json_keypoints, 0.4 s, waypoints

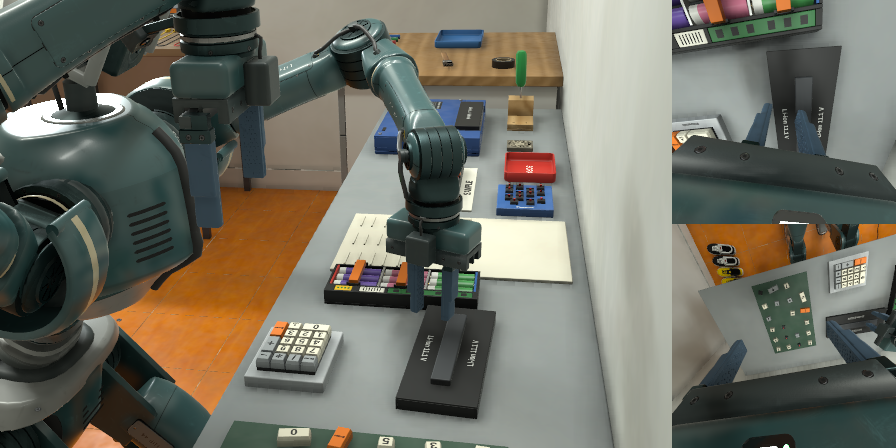R 319 -265 327, 0 0 -100, 0 100 0, 110. L 462 34 57, -1 1 -100, 94 -34 -1, 33. Base. Camera 564 -907 577, -21 89 -39, 98 22 -4
{"right": {"points": [318.7, -264.6, 447.3, 318.7, -329.6, 327.3, 318.7, -199.6, 327.3]}, "left": {"points": [463.2, 32.5, 177.3, 486.9, 24.5, 57.0, 437.1, 42.6, 57.7]}, "base": [0.0, 0.0, 0.000]}

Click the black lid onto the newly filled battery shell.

{"right": {"points": [318.5, -264.4, 447.1, 318.5, -329.4, 327.1, 318.5, -199.4, 327.1]}, "left": {"points": [491.8, 1.0, 171.5, 517.3, -0.4, 51.3, 464.4, 2.8, 51.8]}, "base": [0.1, -0.1, 0.000]}
